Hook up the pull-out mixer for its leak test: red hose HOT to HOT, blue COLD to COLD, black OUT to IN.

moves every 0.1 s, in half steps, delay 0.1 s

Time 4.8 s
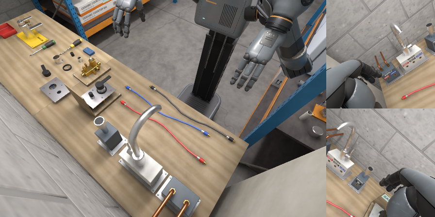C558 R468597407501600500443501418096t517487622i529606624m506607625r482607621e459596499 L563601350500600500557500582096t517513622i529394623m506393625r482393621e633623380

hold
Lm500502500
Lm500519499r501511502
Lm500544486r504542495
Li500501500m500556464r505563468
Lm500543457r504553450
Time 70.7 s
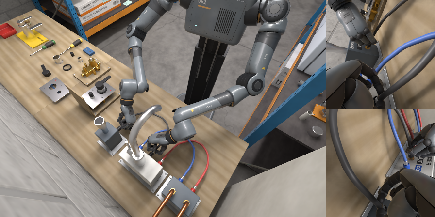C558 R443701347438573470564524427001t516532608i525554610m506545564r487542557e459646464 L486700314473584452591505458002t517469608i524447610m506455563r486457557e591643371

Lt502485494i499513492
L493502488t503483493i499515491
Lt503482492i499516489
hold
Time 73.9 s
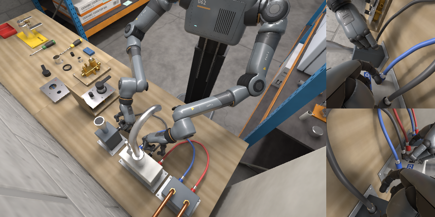C558 R445693346438573470564524427033t518512611i527580611m506544574r487540566e457644465 L485692314473584452591505458034t517488610i527420612m506456575r487460566e596643370

R523444540 L530430535
R529452542 L534430540
R532464545 L537432541
R533470542 L534436540
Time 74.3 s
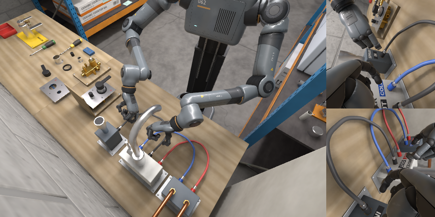C558 R450682355438572470564524427033t518512611i527580611m506544575r487540567e454641474 L492677322473583452591505458033t517488610i527420612m506456575r487460566e607644370

R529476533 L527448534502500499500
R519482525 L520462526
R510492513 L510480513
L503494503
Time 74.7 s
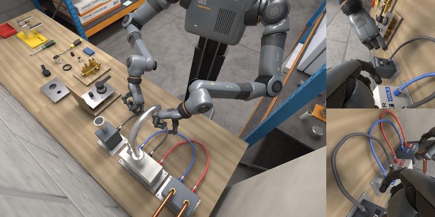C558 R456677362438572470564524427033t518512611i527580611m506544575r487540567e454641479 L498667329473584452591505458033t517488610i527420612m506456575r487460566e613644370

hold
hold
hold
hold
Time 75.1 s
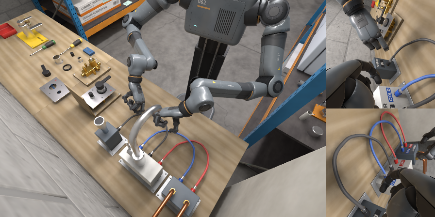C558 R456677362438573470564525427033t518512611i527580611m506544575r487540567e454641479 L498667329474584453591505458033t517488610i527420612m506456575r487460566e613644370

hold
hold
hold
hold
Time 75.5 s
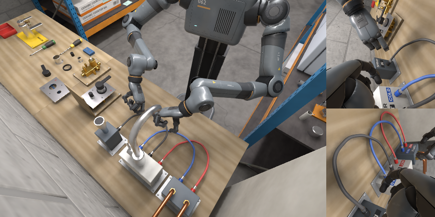C558 R456677362438573470564525427033t518512611i527580611m506544575r487540567e454641479 L498667329474584453591505458033t517488610i527420612m506456575r487460566e613644370

hold
hold
hold
hold
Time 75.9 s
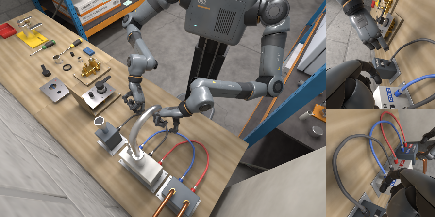C558 R456677362438573470564525427033t518512611i527580611m506544575r487540567e454641479 L498667329473584453591505458033t517488610i527420612m506456575r487460566e613644370

done
